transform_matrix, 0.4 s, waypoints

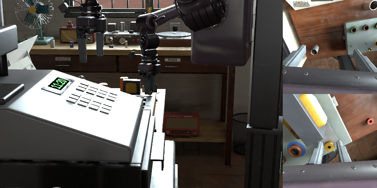R 376 -249 81, -1 0 -100, -19 -98 0, 31. L 409 250 313, 0 0 -100, -2 -100 0, 110. Base. Camera -176 1540 561, 30 -92 -26, -95 -31 0
right matrix: 0.982 -0.187 -0.009 0.376 -0.187 -0.982 0.004 -0.249 -0.009 -0.002 -1.000 0.081; gripper: 0.031
left matrix: 1.000 -0.018 0.000 0.409 -0.018 -1.000 0.002 0.250 0.000 -0.002 -1.000 0.313; gripper: 0.110
base: 0.000 0.000 0.000

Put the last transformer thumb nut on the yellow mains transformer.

right matrix: 0.988 -0.152 -0.009 0.380 -0.152 -0.988 0.006 -0.245 -0.010 -0.004 -1.000 0.118
left matrix: 1.000 -0.018 0.000 0.409 -0.018 -1.000 0.003 0.250 0.000 -0.003 -1.000 0.313
